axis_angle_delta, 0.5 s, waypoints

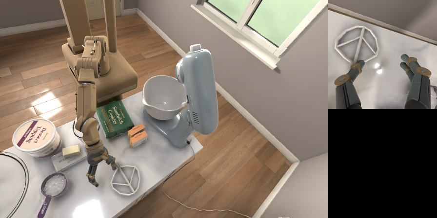R 568 -223 981, 61 -10 -79, 21 -94 27, 75, tips 0 -45 122, 10 45 123, -10 45 123. Camera 753 -235 1707, -36 46 -81, 59 78 19

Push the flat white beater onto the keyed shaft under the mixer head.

position: 2.2 -0.1 -2.6; rotation: 0.10 -0.77 -0.63 7.0; gripper: 7.6; thumb: 0.0 0.0 0.0; index: 0.0 0.0 0.0; middle: 0.0 0.0 0.0
